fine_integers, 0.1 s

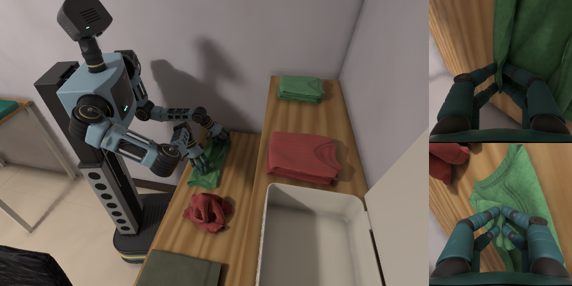R 411 -75 35, 39 -39 -84, -59 59 -55, 0, tips 18 -8 131, 19 9 130, -19 8 131, -19 -8 131. L 534 126 25, 62 -17 -76, -71 27 -64, 1, tips 18 8 130, 19 -10 131, -19 -8 131, -19 9 130. Base. Camera 494 -855 921, -2 74 -67, 100 -1 -5
41091,-7500,3488,-10811,26023,-7802,8,1781,-772,13064,1857,856,13007,-1857,808,13090,-1857,-822,13130,53401,12604,2470,-14977,21237,-7319,138,1830,784,13036,1857,-975,13131,-1857,-843,13101,-1857,909,13025,0,0,0

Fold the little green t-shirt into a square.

40805,-7170,3918,-11113,26342,-7155,3350,1883,-2564,13079,1857,2590,13109,-1857,2634,13091,-1857,-2641,13074,53032,12684,2752,-15694,21861,-6462,3413,1880,2635,13093,1857,-2646,13075,-1857,-2664,13050,-1857,2639,13081,3,-3,0
